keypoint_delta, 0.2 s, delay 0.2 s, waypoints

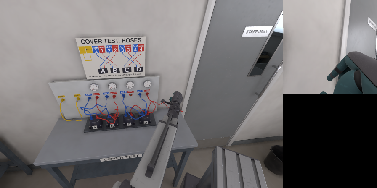R 246 588 806, -7 58 81, 61 -62 49, 12, tips 15 26 122, 15 69 123, 6 36 87, -9 31 79, -18 32 71. Base. Head -64 35. Camera 1696, 0 58 82, 100 0 0

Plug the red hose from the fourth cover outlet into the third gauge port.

R537516489486513485488509495t500500500i500500500m500500501r500500499l500500500 B500500500
